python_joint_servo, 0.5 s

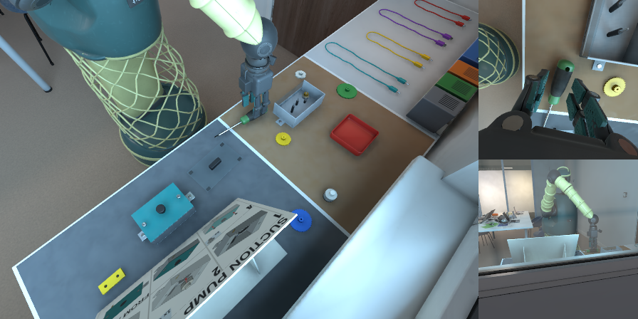R joints 132 8 30 107 -45 -40 -18, 697 -24 56, 1 1 -100, 95 -32 0, 45. Torso joints 531. Camera 960 -454 645, -28 37 -89, 80 60 -1
arm.servo_j([2.296, 0.138, 0.530, 1.864, -0.789, -0.693, -0.315])
arm.gripper.move(0.045)
torso.move(0.531)

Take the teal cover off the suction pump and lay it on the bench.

arm.servo_j([2.385, 0.215, 0.491, 1.898, -0.748, -0.743, -0.232])
